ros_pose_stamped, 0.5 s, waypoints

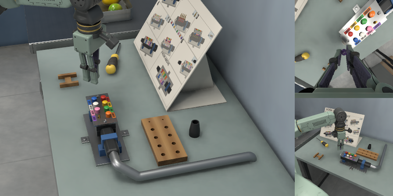R 648 52 131, 0 1 -100, -68 -73 -1, 13. Camera 521 -1103 905, 19 78 -60, 97 -24 0
pose: {position: {x: 0.6480, y: 0.0523, z: 0.1311}, orientation: {x: -0.931, y: 0.365, z: 0.002, w: 0.004}}
gripper: {position: 0.0128}

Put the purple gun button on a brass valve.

pose: {position: {x: 0.6408, y: -0.0570, z: 0.1292}, orientation: {x: -0.928, y: 0.373, z: 0.001, w: 0.003}}
gripper: {position: 0.0000}
